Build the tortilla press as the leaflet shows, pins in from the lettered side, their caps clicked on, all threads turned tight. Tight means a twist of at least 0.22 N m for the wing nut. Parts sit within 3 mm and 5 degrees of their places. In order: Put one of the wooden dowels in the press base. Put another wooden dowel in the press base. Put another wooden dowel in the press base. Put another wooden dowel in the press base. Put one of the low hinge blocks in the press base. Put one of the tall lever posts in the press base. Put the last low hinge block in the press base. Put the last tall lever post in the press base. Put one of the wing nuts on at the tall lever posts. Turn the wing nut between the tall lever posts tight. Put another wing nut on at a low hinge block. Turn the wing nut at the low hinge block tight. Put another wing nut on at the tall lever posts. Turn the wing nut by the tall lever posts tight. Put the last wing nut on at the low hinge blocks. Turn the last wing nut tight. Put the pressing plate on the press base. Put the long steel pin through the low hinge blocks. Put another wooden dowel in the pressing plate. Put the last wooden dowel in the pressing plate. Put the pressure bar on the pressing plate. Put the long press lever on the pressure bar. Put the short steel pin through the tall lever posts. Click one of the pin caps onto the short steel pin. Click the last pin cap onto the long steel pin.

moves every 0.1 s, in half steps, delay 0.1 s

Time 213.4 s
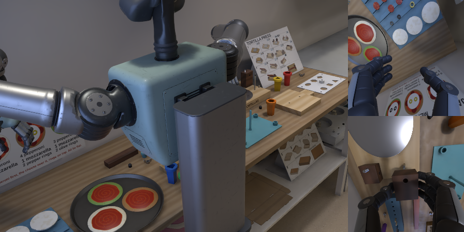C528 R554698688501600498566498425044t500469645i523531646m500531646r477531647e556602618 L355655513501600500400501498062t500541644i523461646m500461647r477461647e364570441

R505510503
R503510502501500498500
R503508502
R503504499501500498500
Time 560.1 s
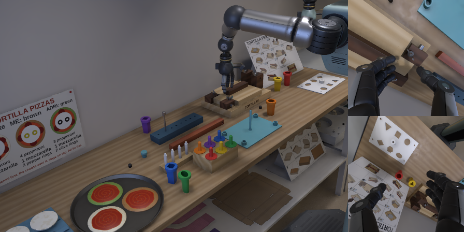C528 R672653753500600500486500401090t500446645i523553646m500553646r477553647e743567735 L553697692501600502449502414046t500533645i523469646m500469647r477469646e557589625

L464506439500564500500e476504460
L463504441499566502500e475508454
L461506440499566502500e477512455
L464506439500564500500e480510458
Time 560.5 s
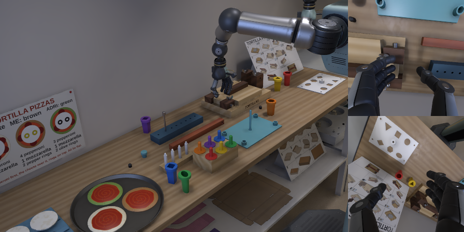C528 R672653753500600500486500401090t500446645i523553646m500553646r477553647e743567735 L544699680502600501415502448046t500533645i523469646m500469647r477469646e551590615

L464506439500564500500e481512456
L464508439499566502500e483512457
L464510442499564502500e487510462
L464510442500564500500e488508461
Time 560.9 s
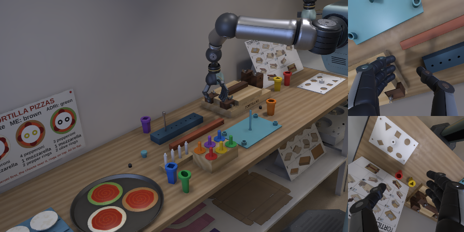C528 R672653753500600500486500401090t500446645i523553646m500553646r477553647e743567735 L537701669502600500401502488046t500533645i523469646m500469647r477469646e547592604

L464510442500564500500e488518458
L463512441499566502500
L465516440499566502500e494510469
L466518443499564502500e494514467
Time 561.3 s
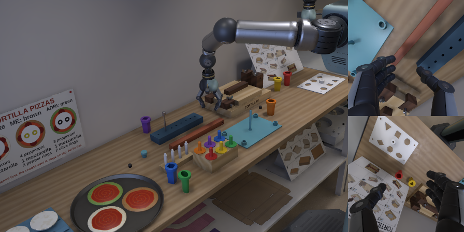C528 R672653753500600500486500401090t500446645i523553646m500553646r477553647e743567735 L529704656502600499407502536046t500533645i523469646m500469647r477469646e544594594

L466522443500564500500e493520464
L468532447500560500500e495524472
L474546453499552502500e497532483
Re496502502 L483550472500532500500e499540494
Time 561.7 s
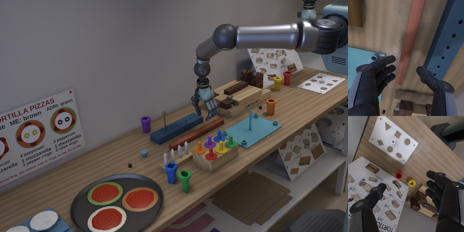C528 R672653753500600500486500401090t500446645i523553646m500553646r477553647e743567735 L522711645501600498431502572046t500533645i523469646m500469647r477469646e543599587

L492546487
L498530496
L503514499
L503504499
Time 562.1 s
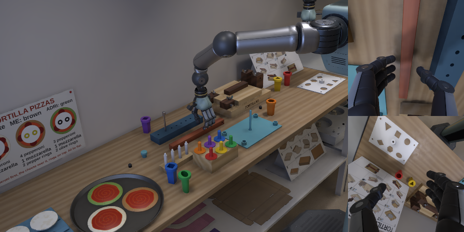C528 R672653753500600500486500401090t500446645i523553646m500553646r477553647e743568735 L521719644502600498434503575046t500533645i523469646m500469647r477469646e543604588

hold
hold
hold
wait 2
L503498499
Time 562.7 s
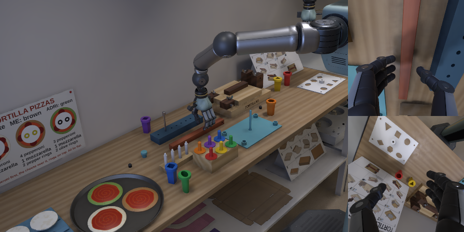C528 R672653753500600500486500401090t500446645i523553646m500553646r477553647e743568735 L521719644502600498434502575046t500533645i523469646m500469647r477469646e543604588

L503498502
hold
hold
hold
L513508506502500501500
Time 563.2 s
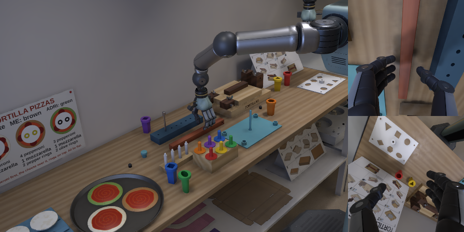C528 R672653753500600500486500401090t500446645i523553646m500553646r477553647e743568735 L521719644502600498434502575046t500533645i523469646m500469647r477469646e543604588

L523518513
L519530511
L508536503
L501532498
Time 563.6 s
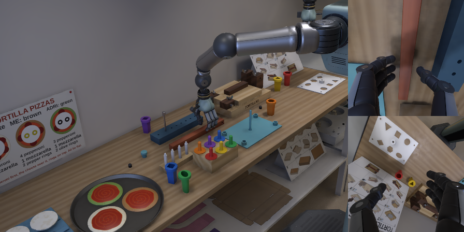C528 R672653753500600500486500401090t500446645i523553646m500553646r477553647e743568735 L524724647501600499434502575046t500533645i523469646m500469647r477469646e544608591

L501520498
L501508498
hold
hold
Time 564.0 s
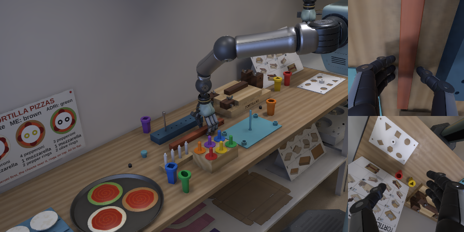C528 R672653753500600500486500401090t500446645i523553646m500553646r477553647e743568735 L524728647501600499434502575046t500533645i523469646m500469647r477469646e544610592

hold
Lt500498500i500501500m500502500r500502500
Lt500495500i500505500m500505500r500505500
hold
Lt500495500i500505500m500505500r500505500
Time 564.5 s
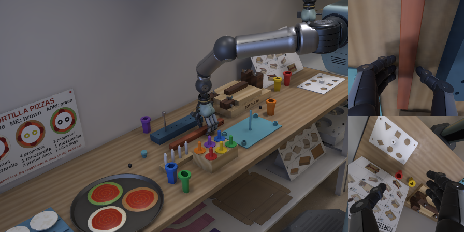C528 R672653753500600500486500401090t500446645i523553646m500553646r477553647e743568735 L524728647501600499434502575038t500529645i523473646m500473647r477473646e544610592

Lt500495500i500505500m500505500r500505500
Lt500495500i500505500m500505500r500505500
Lt500495500i500505500m500505500r500505500
Lt500495500i500505500m500505500r500505500
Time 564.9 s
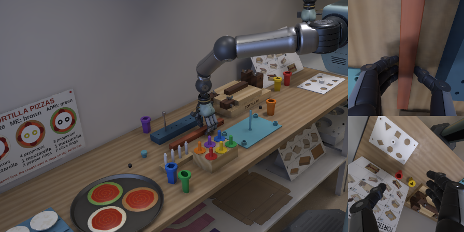C528 R672653753500600500486500401090t500446645i523553646m500553646r477553647e743568735 L524728647501600499434502575029t500524645i523478646m500478647r477478647e544610591

Lt500499500i500505500m500505500r500505500
Lt500499500i500501500m500501500r500501500
Lt500488496i500504498m500505498r500504498
Lt500478491i500509497m500509497r500509497
Lt500472487i500513495m500514495r500513495
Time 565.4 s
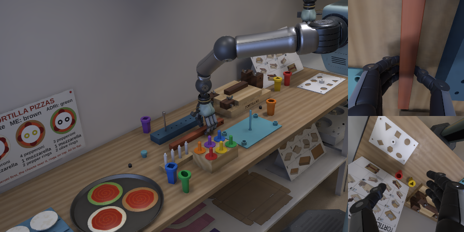C528 R672653753500600500486500401090t500446645i523553646m500553646r477553647e743568735 L524728647501600499434502575025t500522645i523480646m500480647r477480646e544610592

L503490499r500514495
L503482499i500514495m500515495r500515495
L501482498
L501488498
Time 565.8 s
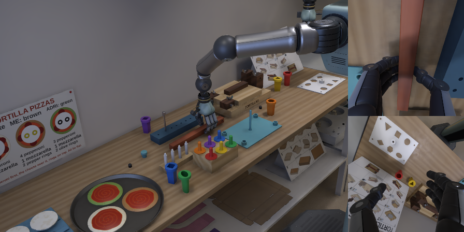C528 R672653753500600500486500401090t500446645i523553646m500553646r477553647e743568735 L524726647501600499434502575024t500521644i523480646m500480647r477480646e544609591

hold
L501494498
hold
hold
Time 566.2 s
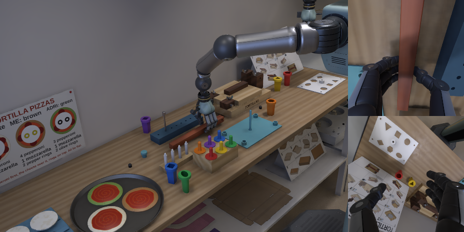C528 R672653753500600500486500401090t500446645i523553646m500553646r477553647e743568735 L524725647502600499434502575024t500521644i523480646m500480647r477480646e544608590

hold
L503470499
L504440501
L507414507
L515404517
